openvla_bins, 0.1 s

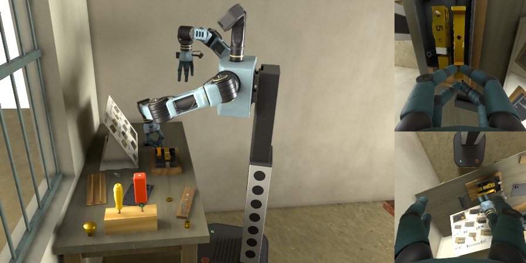R -60 -292 1672, -2 92 40, -22 39 -90, 112, tips 19 -66 131, 19 66 131, -19 66 131, -19 -66 131. L -216 66 1694, 22 88 42, -97 26 -3, 3, tips 19 6 131, 19 -12 131, -19 -5 131, -19 5 131. Base. Camera 830, 2 -92 -40

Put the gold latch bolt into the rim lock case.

128 128 128 128 128 128 255 128 128 128 128 128 128 128 128 128 128 128 128 129 128 128 127 125 135 0 128 128 128 128 128 128 128 128 128 128 128 128 128 128 128
